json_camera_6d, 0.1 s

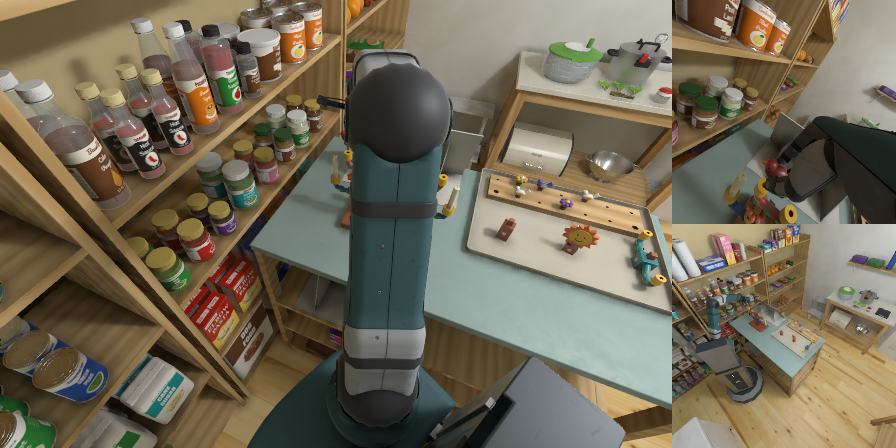R 36 -242 847, -20 55 81, 27 -77 58, 9, tips 15 26 125, 16 56 126, 6 44 67. Base. Head -40 49. Camera 776, 0 -66 -75
{"arm": {"position": [0.036, -0.242, 0.847], "rotation": [-0.942, -0.336, -0.001, 0.272, -0.766, 0.583], "gripper": 0.009, "thumb": [0.015, 0.026, 0.125], "index": [0.016, 0.056, 0.126], "middle": [0.006, 0.044, 0.067]}, "base": [0.000, 0.000, 0.000], "head": [-0.700, 0.850]}

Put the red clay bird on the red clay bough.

{"arm": {"position": [0.035, -0.240, 0.849], "rotation": [-0.942, -0.336, -0.001, 0.272, -0.766, 0.583], "gripper": 0.000, "thumb": [0.015, 0.031, 0.124], "index": [0.017, 0.050, 0.124], "middle": [0.006, 0.044, 0.067]}, "base": [0.000, 0.000, 0.000], "head": [-0.700, 0.850]}
